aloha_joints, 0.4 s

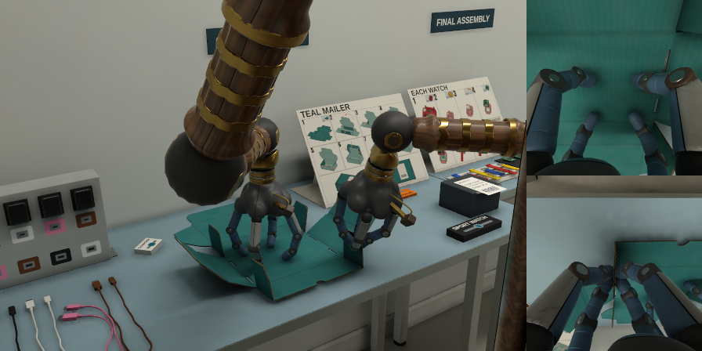R joints 83 30 -129 113 11 -80 6, 497 -116 62, 30 4 -95, 66 71 24, 4, tips 0 -11 178, 12 1 178, 1 12 178, -11 0 178. L joints 25 31 -73 75 30 -85 -2, 633 46 21, 0 0 -100, -71 71 0, 81, tips 0 50 179, 49 0 179, 0 -51 179, -50 0 179. Torso joints 571. Base. Camera -293 558 590, 82 -46 -34, -50 -87 -4
[0.439, 0.548, -1.279, 1.305, 0.521, -1.489, -0.037, 0.42, 0.000, 0.050, 0.179, 0.049, 0.000, 0.179, 0.000, -0.051, 0.179, -0.050, 0.000, 0.179, 1.448, 0.524, -2.244, 1.972, 0.187, -1.397, 0.106, 0.02, 0.000, -0.011, 0.178, 0.012, 0.001, 0.178, 0.001, 0.012, 0.178, -0.011, 0.000, 0.178, 0.571, 0.000, 0.000, 0.000]

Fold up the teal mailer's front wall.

[0.425, 0.549, -1.283, 1.285, 0.509, -1.482, -0.023, 0.43, 0.000, 0.050, 0.179, 0.053, -0.005, 0.181, 0.000, -0.055, 0.180, -0.051, 0.001, 0.179, 1.252, 0.391, -1.848, 1.849, 0.381, -1.611, -0.114, 0.00, 0.000, 0.001, 0.170, -0.008, -0.001, 0.166, -0.001, -0.007, 0.166, 0.009, 0.001, 0.166, 0.571, 0.000, 0.000, 0.000]
